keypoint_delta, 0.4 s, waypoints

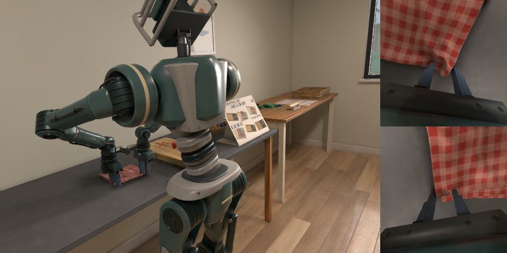R -273 521 1163, -8 100 0, -73 -6 68, 37. L -391 521 1067, 4 99 12, 74 5 -68, 39. Base. Camera 1336, -2 25 97, 100 8 0

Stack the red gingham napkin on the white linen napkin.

R500502499497499504504499498 L500501500496501503504501497 B500500500
